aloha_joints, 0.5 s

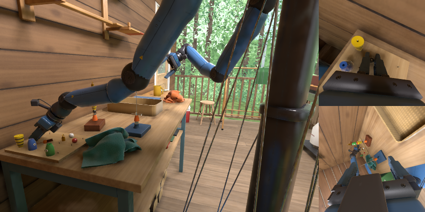R joints 9 24 99 55 -108 21, 581 -121 307, 17 77 -62, 0 -63 -78, 94. L joints 30 26 51 -24 -36 -146, 609 579 37, 46 54 -71, 76 -65 0, 17. Torso joints 801. Base. Camera -250 645 348, 73 -65 -24, -66 -75 2
[0.518, 0.450, 0.889, -0.421, -0.630, -2.540, 0.18, 0.165, 0.426, 1.734, 0.968, -1.881, 0.370, 1.00, 0.801, 0.000, 0.000, 0.000]

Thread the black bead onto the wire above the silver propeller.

[0.480, 0.314, 1.367, -0.323, -0.953, -2.686, 0.10, 0.166, 0.426, 1.734, 0.969, -1.881, 0.370, 1.00, 0.801, 0.000, 0.000, 0.000]
